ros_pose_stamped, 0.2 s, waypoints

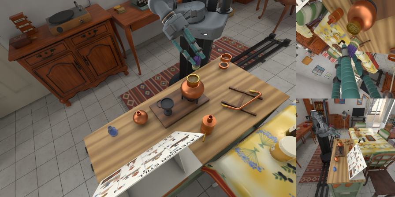R 493 164 275, 27 74 -62, -22 -57 -79, 41. Base. Camera 1034 282 722, -46 -40 -79, -47 87 -16
pose: {position: {x: 0.4925, y: 0.1642, z: 0.2746}, orientation: {x: -0.884, y: 0.163, z: -0.073, w: 0.431}}
gripper: {position: 0.0405}
base: {forward: 0.0000, left: 0.0000, turn_left: 0.000}

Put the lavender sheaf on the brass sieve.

pose: {position: {x: 0.5182, y: 0.1678, z: 0.2739}, orientation: {x: -0.871, y: 0.220, z: -0.102, w: 0.428}}
gripper: {position: 0.0387}
base: {forward: 0.0002, left: -0.0001, turn_left: 0.000}
